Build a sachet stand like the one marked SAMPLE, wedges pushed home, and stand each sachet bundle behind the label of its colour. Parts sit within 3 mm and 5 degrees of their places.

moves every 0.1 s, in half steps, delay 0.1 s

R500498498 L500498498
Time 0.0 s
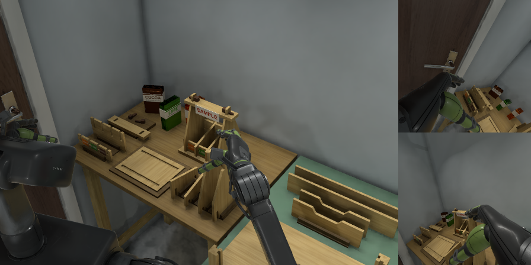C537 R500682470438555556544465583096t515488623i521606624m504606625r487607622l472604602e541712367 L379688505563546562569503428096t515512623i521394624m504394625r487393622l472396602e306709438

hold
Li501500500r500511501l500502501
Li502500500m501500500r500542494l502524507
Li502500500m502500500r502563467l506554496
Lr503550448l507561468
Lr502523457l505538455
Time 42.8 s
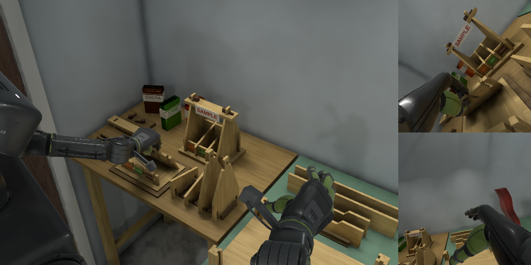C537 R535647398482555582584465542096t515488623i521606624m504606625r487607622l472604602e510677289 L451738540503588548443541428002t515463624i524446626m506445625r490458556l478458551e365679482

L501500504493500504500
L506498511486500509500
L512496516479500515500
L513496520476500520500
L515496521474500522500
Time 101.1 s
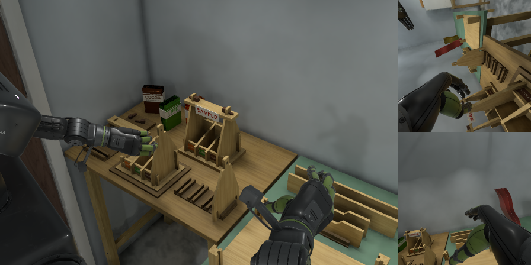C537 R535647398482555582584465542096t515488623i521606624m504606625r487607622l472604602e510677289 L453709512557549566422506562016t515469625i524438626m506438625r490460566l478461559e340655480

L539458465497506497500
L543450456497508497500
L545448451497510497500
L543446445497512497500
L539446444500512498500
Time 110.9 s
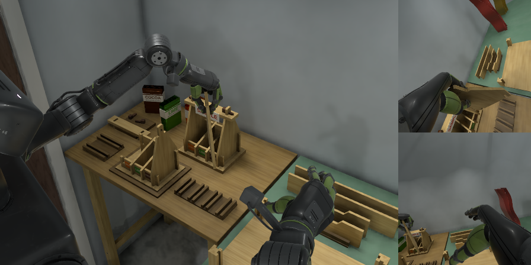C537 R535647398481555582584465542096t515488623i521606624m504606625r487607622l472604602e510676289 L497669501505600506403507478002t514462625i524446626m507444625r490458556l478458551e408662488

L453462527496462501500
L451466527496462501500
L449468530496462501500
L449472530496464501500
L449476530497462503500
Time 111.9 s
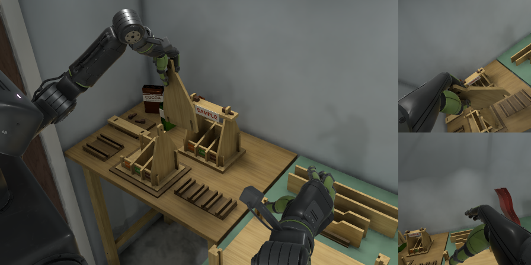C537 R535647398482555582584465542096t515488623i521606624m504606625r487607622l472604602e510676289 L471656518500600500441500419002t515462625i524445626m507444625r490457555l478458551e398655493

L446498532498462502500e465480508
L448502532498462502500e465476508
L447506530497462505500e462474506
L447508530497462505500e470476505
L451510529499462504500e472482502
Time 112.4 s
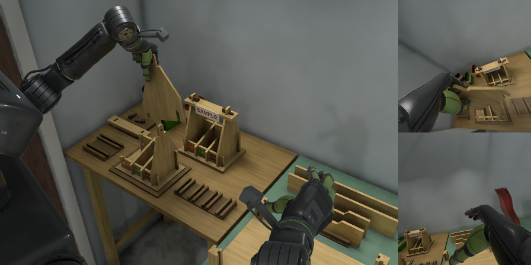C537 R535647398481555582584465542096t515488623i521606624m504606625r487607622l472604602e510677289 L457657527497600497473497404002t515462625i524445626m507444625r490457555l478458551e388650494

L453516527499462504500e474482502
L453518527499462504500
L455522526499462504500
L456526524499462504500e492502500
L460528523499462504500e490492500
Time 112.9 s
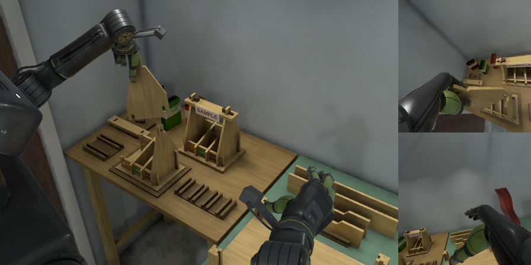C537 R535647398482555582584465542096t515488623i521606624m504606625r487607622l472604602e510676289 L444663534495600495509495401002t515462625i524445626m507444625r490457555l478458551e383647495

L462532521499462504500e492496500
L464534520499464506500e494496499
L465540518499464506500e496488501
L471540517501462506500e504490501
L474544514501462506500e508496500
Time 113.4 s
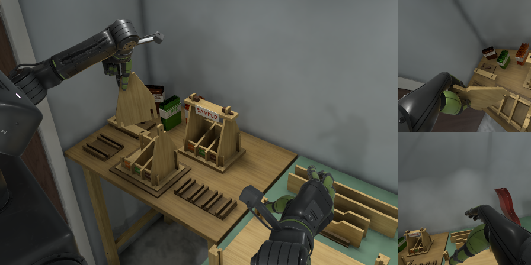C537 R535647398482555582584465542096t515488623i521606624m504606625r487607622l472604602e510676289 L435673540492599491543496410002t515462625i524445626m507444625r490457555l478458551e380645495

L478548511501462506500e515496501
L480550511501462506500e521496502
L485554507501462506500e531506501
L489554505501464506500e535512500
L494548501501470506500e530512497
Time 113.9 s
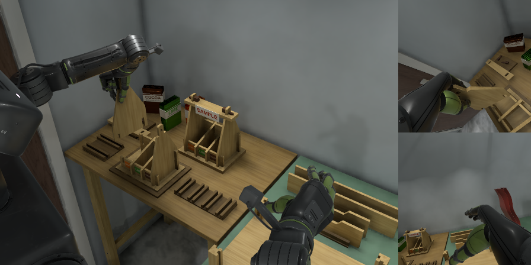C537 R535647398482555582584465542096t515488623i521606624m504606625r487607622l472604602e510676289 L430688544490599489573499431002t515462625i524445626m507444625r490457555l478458551e384644495

L496536501501478504500
L498518498500488502500
L498504498t506475490m498511495
hold
L500498498500500500500
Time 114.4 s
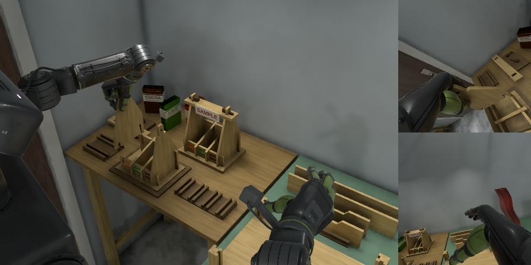C537 R535647398482555582584465542096t515488623i521606624m504606625r487607622l472604602e510677289 L429695544489599488582502442002t515462625i525445626m506444625r490457555l478458551e389647495

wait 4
L499496496
hold
hold
hold
L500506502502500498500
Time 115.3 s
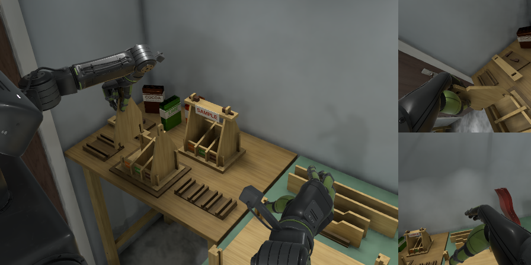C537 R535647398482555582584465542096t515488623i521606624m504606625r487607622l472604602e510677289 L429695544489599487582502442002t515462625i524445626m505444625r490457555l478458551e389647495

L503514505503500495500
L501522504
L500524500502502498500
L500526500
L498526498
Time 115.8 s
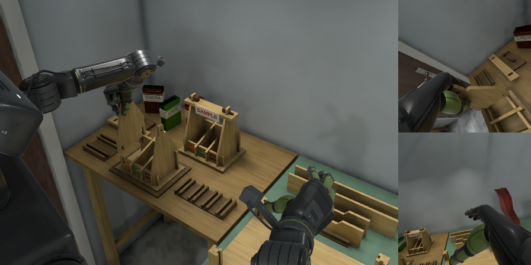C537 R535647398482555582584465542096t515488623i521606624m504606625r487607622l472604602e510677289 L430700545491599489581501442002t515462625i524445626m505444625r490457555l478458551e389649495

L500526498
L500522498
L500514498t504475489m500510495
hold
hold
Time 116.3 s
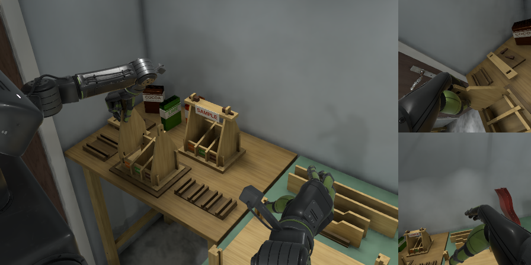C537 R535647398482555582584465542096t515488623i521606624m504606625r487607622l472604602e510677289 L430707545491599489581500442002t515462625i524445626m506444625r490457555l478458551e390652494

hold
L498502498
L498508500
L500508498
L500506498
L500504498
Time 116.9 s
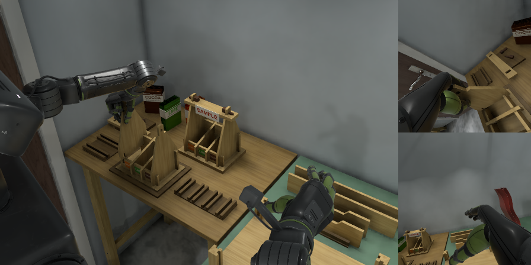C537 R535647398482555582584465542096t515488623i521606624m504606625r487607622l472604602e510677289 L430708545491599489581500442002t515462625i524445626m506444625r490457555l478458551e390653494

L498504498
L498506498
L500506498
L500502498
hold
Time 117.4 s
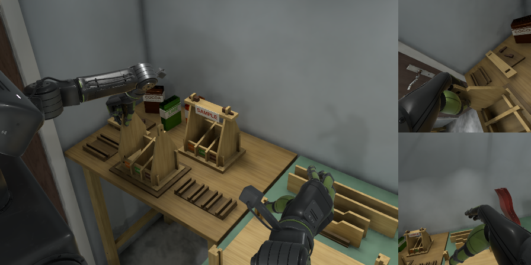C537 R535647398482555582584465542096t515488623i521606624m504606625r487607622l472604602e510677289 L430711545491599489581500442002t515462625i524445626m506444625r490457555l478458551e390654494

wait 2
L499502496500498500500
L499508496
L500510498500498500500
L498508498e504498499
L498506498
